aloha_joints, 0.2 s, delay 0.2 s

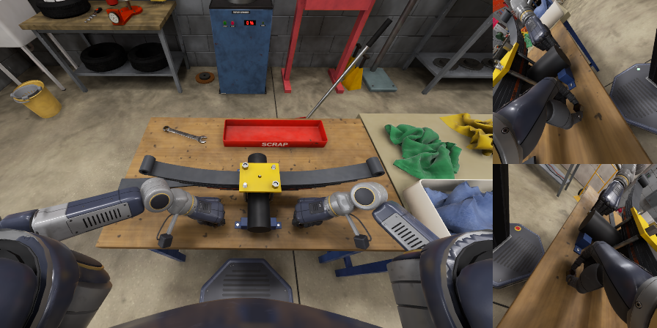R joints 97 53 -117 114 80 -68 -68, 280 -184 20, -1 0 -100, 4 100 0, 6, tips 17 32 124, 16 61 125, 7 45 63, -10 43 56, -22 42 51. L joints 70 66 -126 116 77 -42 -43, 282 106 20, 0 0 -100, -3 100 0, 5, tips 15 -33 124, 16 -61 125, 7 -45 63, -10 -43 56, -22 -42 51. Torso joints 595. Base. Head 0 56. Camera 103 0 645, 56 0 -83, 0 -100 0
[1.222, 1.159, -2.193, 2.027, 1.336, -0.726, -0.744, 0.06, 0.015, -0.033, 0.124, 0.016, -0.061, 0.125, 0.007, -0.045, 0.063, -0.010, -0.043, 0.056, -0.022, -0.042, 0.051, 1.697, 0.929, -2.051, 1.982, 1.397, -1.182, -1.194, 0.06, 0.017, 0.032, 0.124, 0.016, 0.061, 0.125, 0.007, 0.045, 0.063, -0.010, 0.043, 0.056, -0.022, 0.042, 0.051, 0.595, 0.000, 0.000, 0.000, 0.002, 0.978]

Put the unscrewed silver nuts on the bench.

[1.224, 1.153, -2.202, 2.020, 1.329, -0.720, -0.748, 0.00, 0.016, -0.043, 0.121, 0.017, -0.051, 0.122, 0.007, -0.045, 0.063, -0.010, -0.042, 0.056, -0.022, -0.042, 0.051, 1.694, 0.936, -2.061, 1.971, 1.403, -1.166, -1.203, 0.00, 0.018, 0.043, 0.121, 0.017, 0.050, 0.122, 0.007, 0.044, 0.063, -0.011, 0.043, 0.056, -0.021, 0.042, 0.051, 0.595, 0.000, 0.000, 0.000, 0.001, 0.978]
